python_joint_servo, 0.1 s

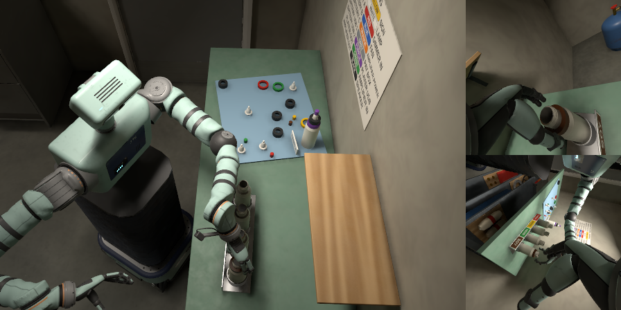R joints -30 78 54 122 146 -59 -94, 406 -378 247, 84 9 -53, -10 99 0, 81, tips 13 -10 103, 18 89 104, 3 90 105. L joints 95 14 -52 64 76 -96 75, 616 -100 176, 0 0 -100, -95 30 0, 66, tips 12 0 104, 20 -79 105, 6 -79 105. Torso joints 202. Base. Camera 791 -420 1306, -29 47 -83, 85 53 0
right.servo_j([-0.526, 1.361, 0.942, 2.134, 2.554, -1.037, -1.634])
right.gripper.move(0.081)
right.move_thumb(0.013, -0.010, 0.103)
right.move_index(0.018, 0.089, 0.104)
right.move_middle(0.003, 0.090, 0.105)
left.servo_j([1.652, 0.242, -0.913, 1.117, 1.334, -1.674, 1.315])
left.gripper.move(0.066)
left.move_thumb(0.012, 0.000, 0.104)
left.move_index(0.020, -0.079, 0.105)
left.move_middle(0.006, -0.079, 0.105)
torso.move(0.202)
base.move(0.000, 0.000, 0.000)

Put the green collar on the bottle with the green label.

right.servo_j([-0.527, 1.363, 0.942, 2.136, 2.552, -1.035, -1.632])
left.servo_j([1.651, 0.326, -0.871, 1.213, 1.412, -1.739, 1.297])
left.gripper.move(0.067)
left.move_middle(0.006, -0.078, 0.105)
